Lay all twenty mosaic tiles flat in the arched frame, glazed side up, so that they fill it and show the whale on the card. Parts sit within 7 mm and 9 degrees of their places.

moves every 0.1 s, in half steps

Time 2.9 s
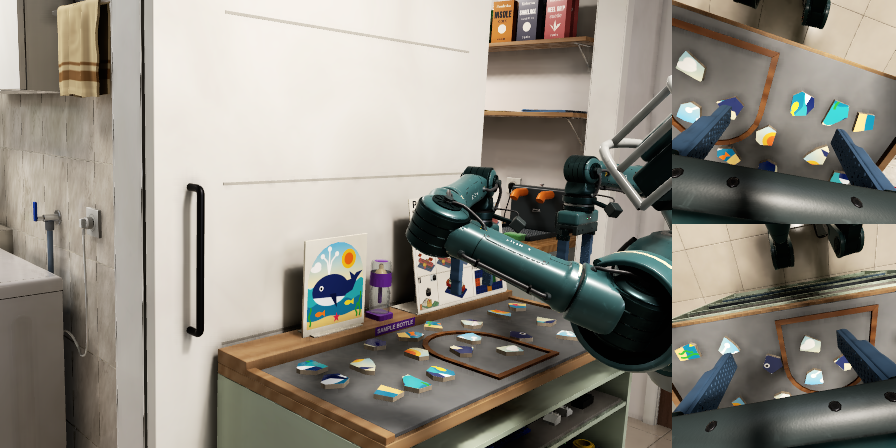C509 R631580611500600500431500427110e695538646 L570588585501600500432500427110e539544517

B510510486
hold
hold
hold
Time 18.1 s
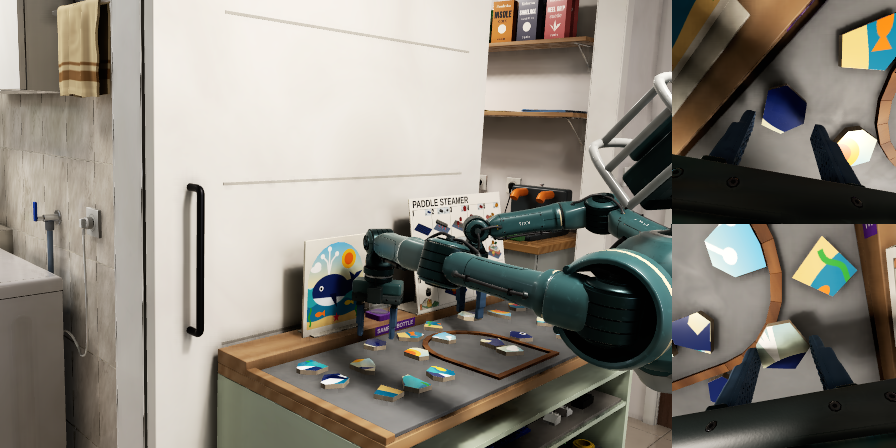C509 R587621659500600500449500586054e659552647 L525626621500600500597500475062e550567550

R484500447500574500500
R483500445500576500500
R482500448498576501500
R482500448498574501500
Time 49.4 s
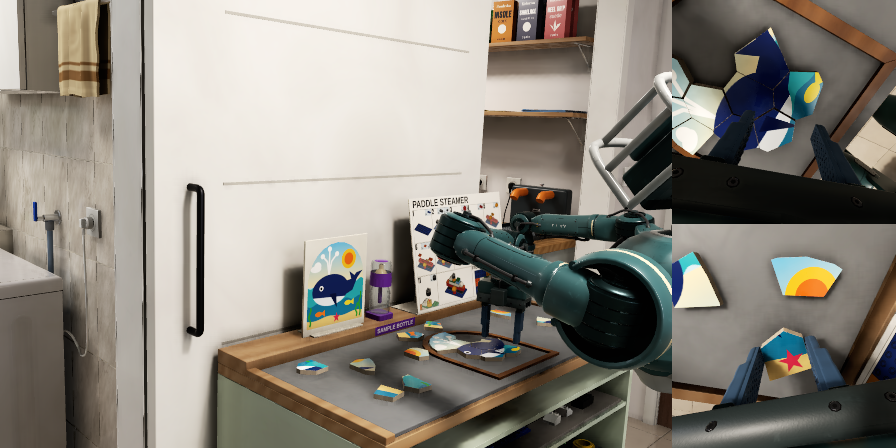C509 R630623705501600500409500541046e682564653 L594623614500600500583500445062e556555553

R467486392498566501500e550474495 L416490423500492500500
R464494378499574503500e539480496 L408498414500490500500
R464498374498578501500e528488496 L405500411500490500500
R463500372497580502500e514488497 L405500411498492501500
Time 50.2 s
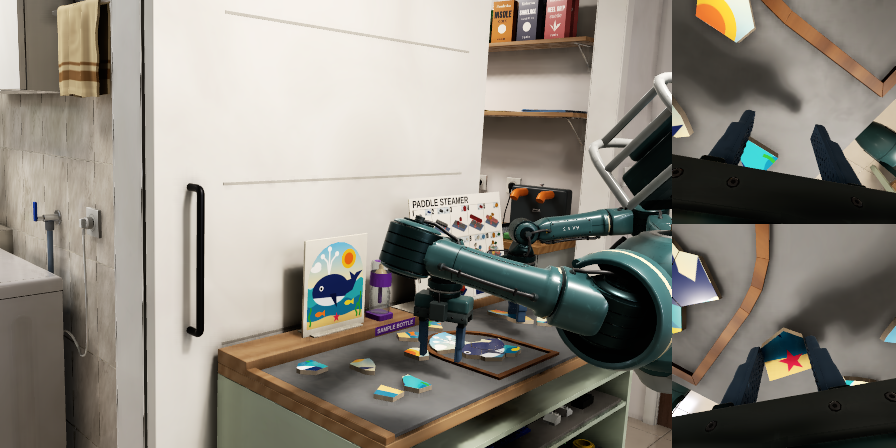C509 R615621653500600501497499600046e689557652 L554623577501600501590499457062e530553510

R462500375498580501500 L406502413498492501500e483510388
R464500374498580501500 L407504412498492501500
R464502374498580501500 L417510420498492501500
R466504377497578499500e422478486 L433514437500494500500
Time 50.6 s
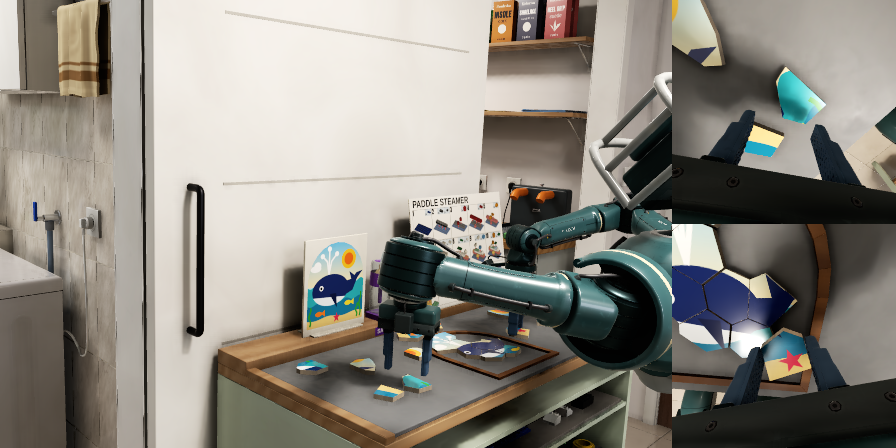C509 R607622627500600501552499585046e677553651 L536624559501600500593500462062e528556487

R469510391497570499500e424476483 L453516457500496500500
R476514408497558499500 L469512474498496501500
R484514438498540501500 L487508489
R489512465498526501500 L496502497
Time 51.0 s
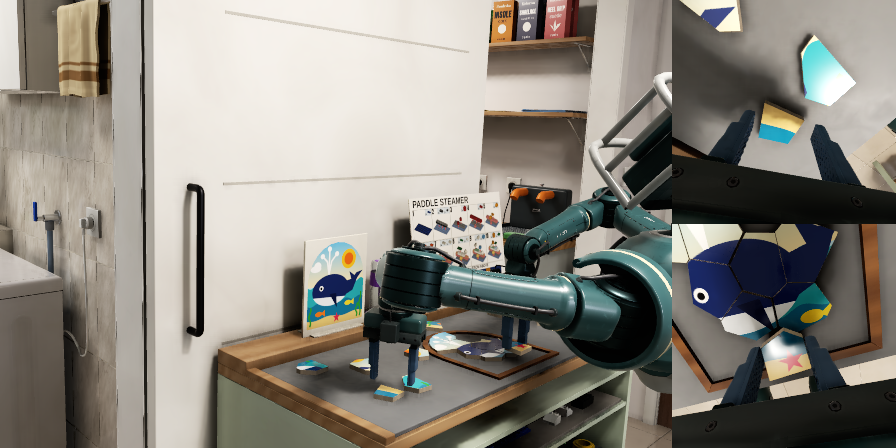C509 R602624610500600500579500561046e663549648 L530626554500600500593500464062e528558481

R495508482
R499502494500504500500
hold
hold
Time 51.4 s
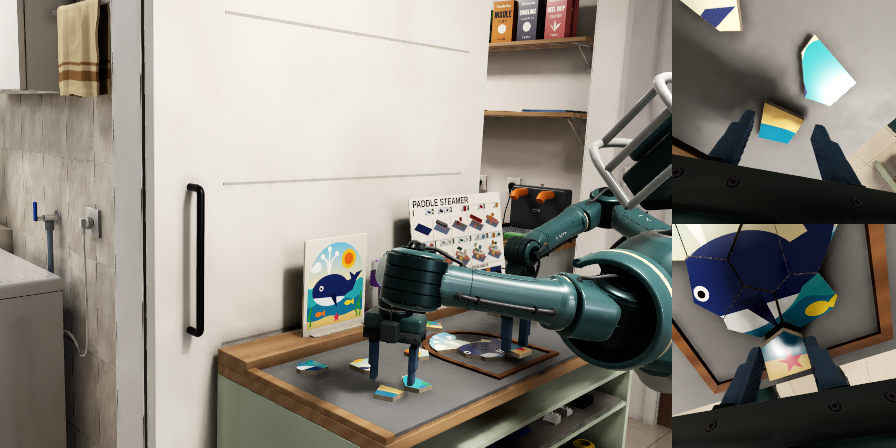C509 R601625608500600500582500558046e661549647 L530626554500600500593500464062e528558481

R498506501 L501506502
R497514499 L501514502
R499516498 L501520502
R500514500 L498518501
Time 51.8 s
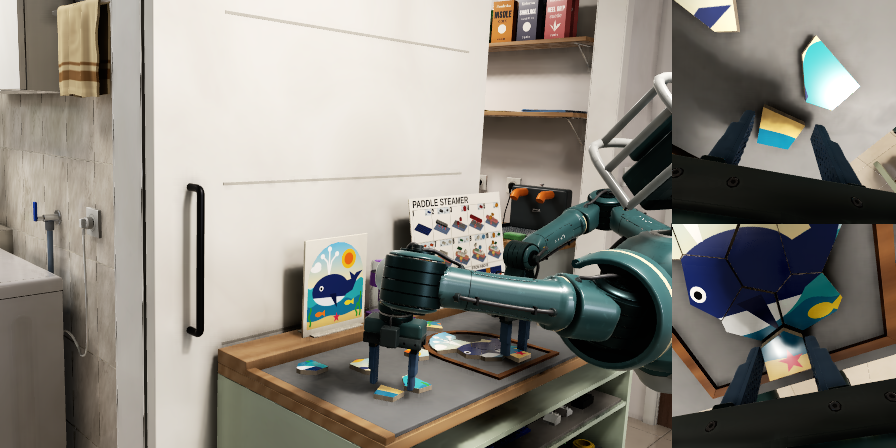C509 R601627608500600500582500558046e660550647 L530629555500600500593500464062e528559481

R499508503 L500514500500502500500
R499504503 L500512500
R499504503 L500508500
R499506503500502500510 L500504500500500500482
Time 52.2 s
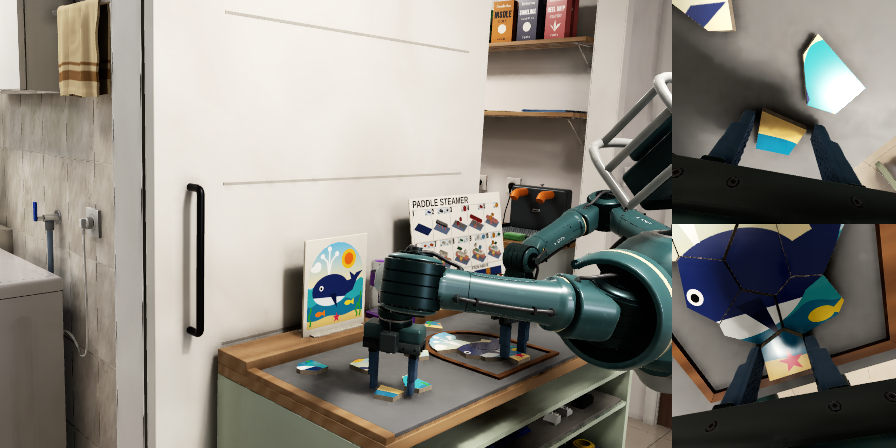C509 R601629609500600500582500558046e660551647 L530631555500600500593500463062e528560482

R501504502500502500505 L500502500
hold
R500500500
hold
hold
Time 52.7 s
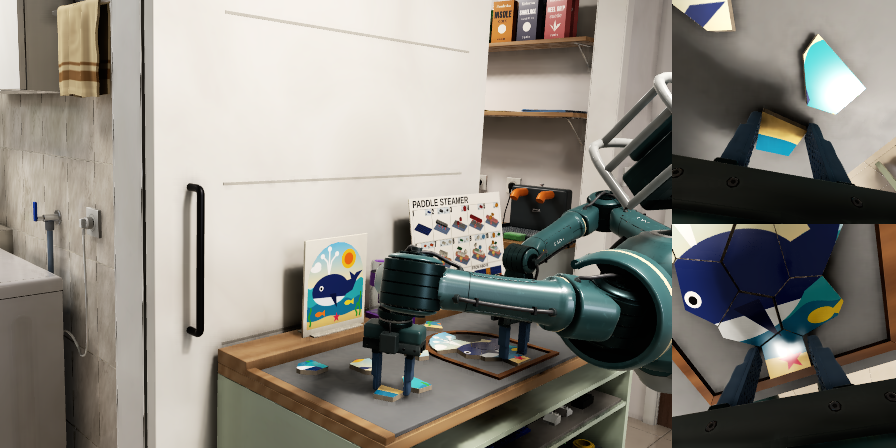C509 R601629609500600500582500557051e660552648 L530632555500600500593500463049e528560482

R500498500 L500498500
R500492500 L500490500
R501482502500498500506 L503478501
R510474510500492500500 L511470508500506500500
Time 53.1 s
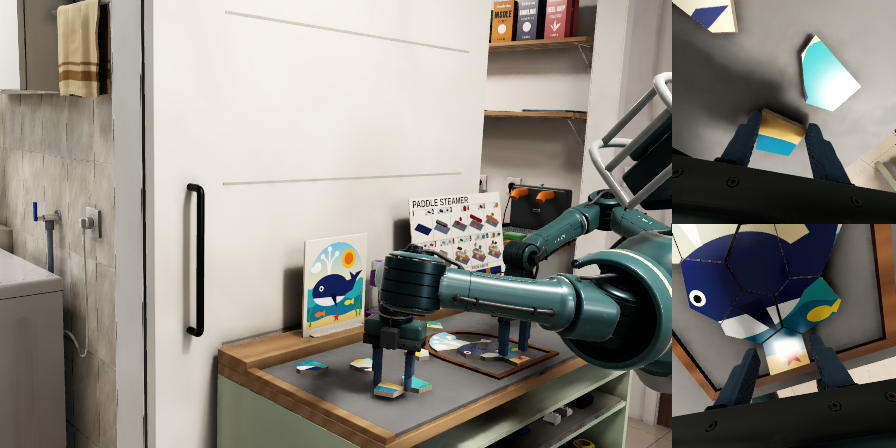C509 R601627609500600500581500558057e661551648 L531629555500600500593500463049e528560481

R523468521500482500500 L526466518500516500500
R543472540500468500500 L548470533500530500500e499480535
R559480556500454500500 L569476546500540500500e499474551
R573490569500442500500 L585486558500550500500
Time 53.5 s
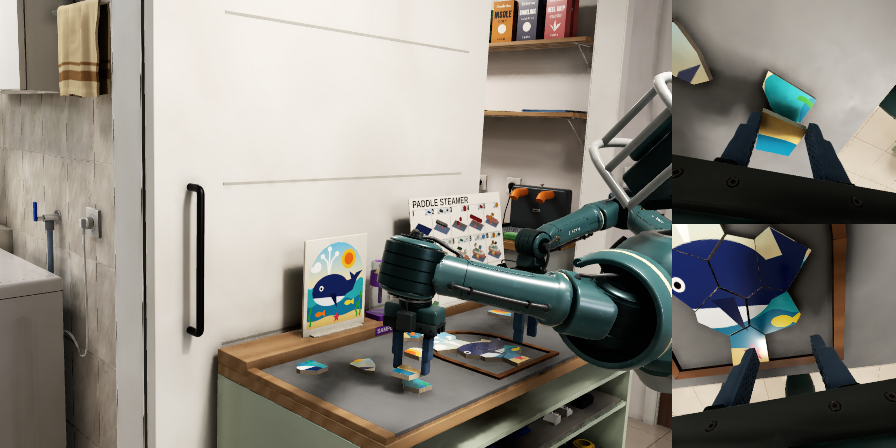C509 R611621619500600500563500578057e674550650 L542623563500600500581500442049e528556488

R580498579500436500500 L592494563500556500500
R587500582502432499500e619526500 L599500566500560500500
R588500584502430499500e618526489 L601500567500562500500
R585500583502430499500e611530482 L598500565501560497500
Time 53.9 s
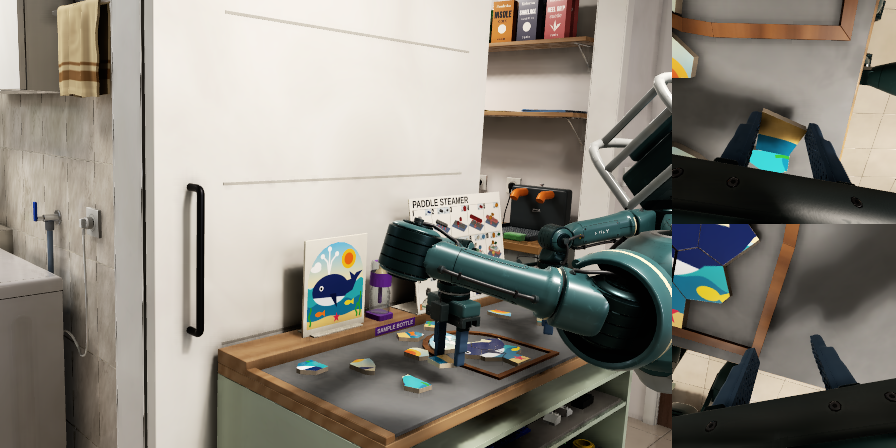C509 R630621636500600500518500598057e699556651 L563623576500600500548500412049e529553508

R585500583502430499500e603534475 L598500565501558497500
R585500583502430499500e597534469 L599500566500558500500
R588500584502430499500 L601500567500560500500
R587504582502432499500 L599500566500560500500
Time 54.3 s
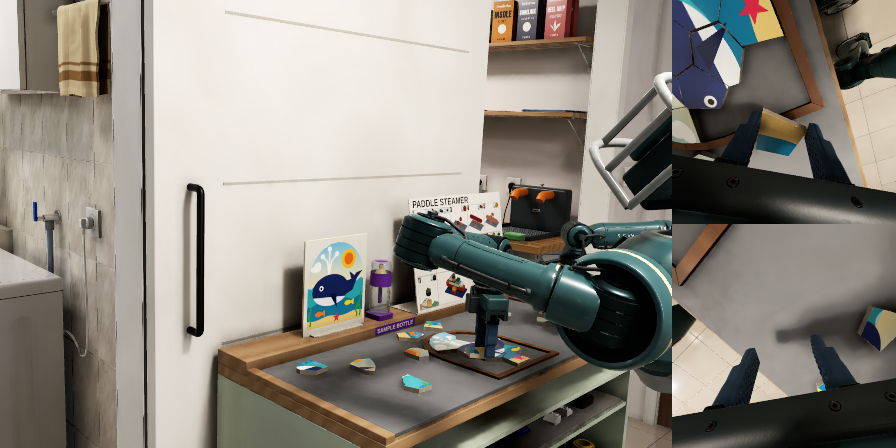C509 R649621653500600500469500595057e720563644 L584623590500600499506499400049e537553530

R585506583502432499500 L599500566502562499500
R575510573501438497500 L599500566502560499500
R561514560501448497500 L597504563500558500500
R541514541502464499500 L584510556500550500500e570508569
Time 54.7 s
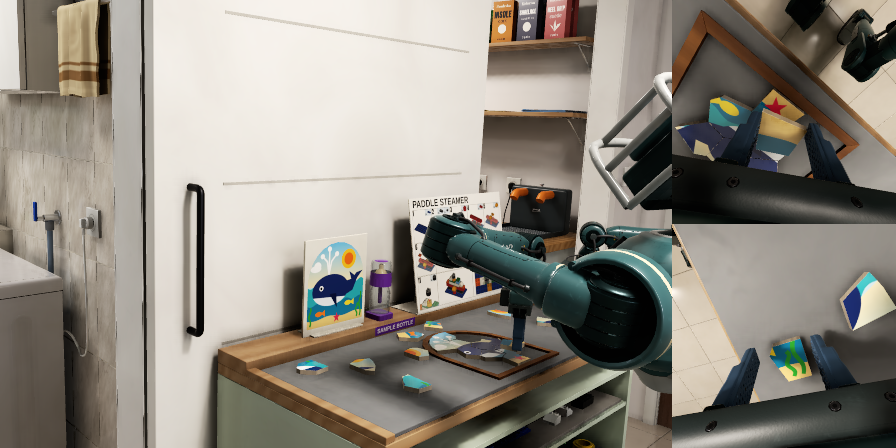C509 R664624667501600500433501575057e731569638 L604623604500600499463499407049e551556549

R525512525502480499500 L569514546502542499500e562510555
R513506511502490499500 L549514535502530499500
L530512520502518499500
L512506509500508500500
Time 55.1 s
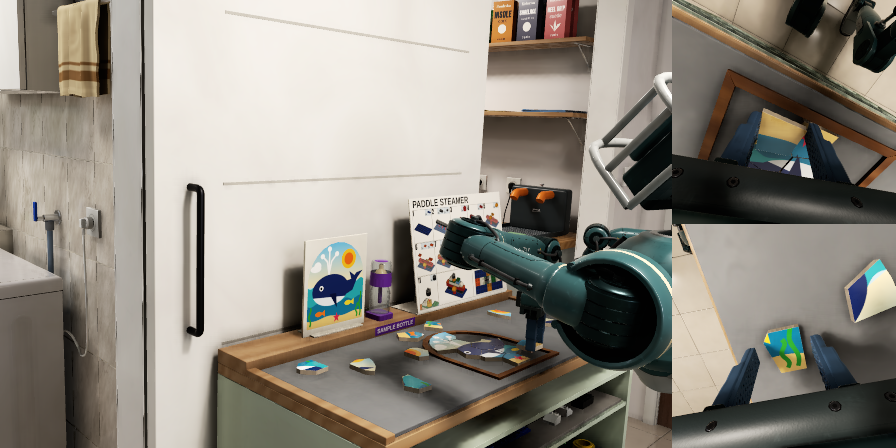C509 R666625670501600500428500570057e733570636 L614626610500600500446500416049e561558558

hold
L500500500500500500500
hold
R500502500
R499508498 L503506501
